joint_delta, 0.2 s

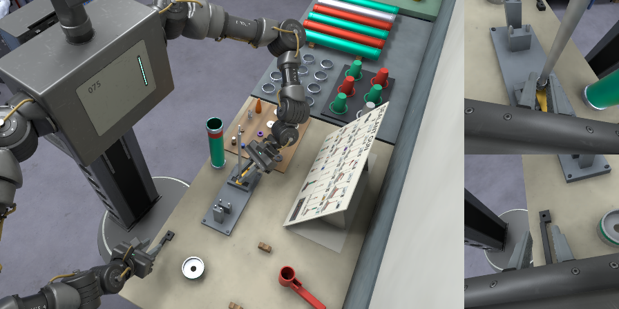R joints 68 57 -123 118 -14 7 -146, 302 -185 55, -12 76 -64, 99 15 0, 31. L joints 61 48 -100 97 -38 29 -156, 379 168 52, -30 -77 -57, -93 36 0, 16. Torso joints 720. Base. Camera 763 -368 1109, -36 46 -82, 81 59 -2

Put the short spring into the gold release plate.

L497494497489500500497515
